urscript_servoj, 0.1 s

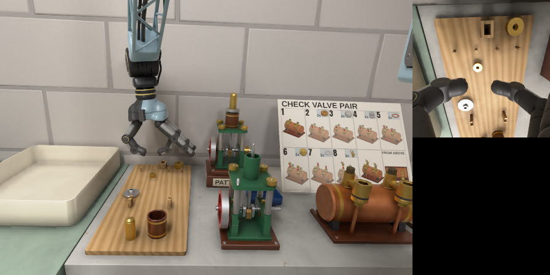R joints -68 81 -32 52 34 58 115, 582 693 90, 2 -9 -100, 26 -96 9, 34, tips 0 -32 157, 30 122 160, 0 25 160, -30 125 157. Torso joints 771. Base. Camera -63 310 376, 91 29 -29, 32 -95 4
servoj([-1.1788, 1.4076, -0.5614, 0.9089, 0.5892, 1.0114, 2.0074])
rq_move(198)
set_thumb([0.000, -0.032, 0.157])
set_index([0.030, 0.122, 0.160])
set_middle([0.000, 0.025, 0.160])
set_ring([-0.030, 0.125, 0.157])
set_torso([0.771])
set_base([0.000, 0.000, 0.0000])

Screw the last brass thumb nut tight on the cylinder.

servoj([-1.1708, 1.4362, -0.5529, 0.8873, 0.5938, 0.9947, 2.0127])
rq_move(203)
set_thumb([0.000, -0.032, 0.159])
set_index([0.030, 0.125, 0.157])
set_middle([0.000, 0.024, 0.159])
set_base([0.000, 0.000, -0.0001])
